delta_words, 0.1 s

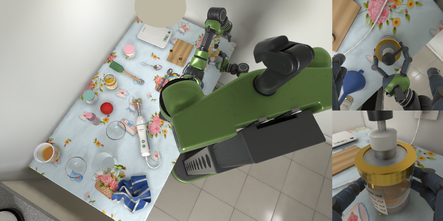R 359 1212 787, -42 34 84, 90 0 44, 64, tips 0 -40 145, 12 41 146, -12 41 146. L 355 1066 795, 0 100 0, 99 0 13, 126, tips 0 75 146, 12 -74 146, -12 -74 147. Base. Camera 1264, 3 95 30, 100 -3 0

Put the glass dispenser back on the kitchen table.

R down 1 tipaway 0 close 15t500539488i500467493m500468493 L left 21 up 3 tipaway 1 ccw 1t500500500i500501500m500500500 B500500500
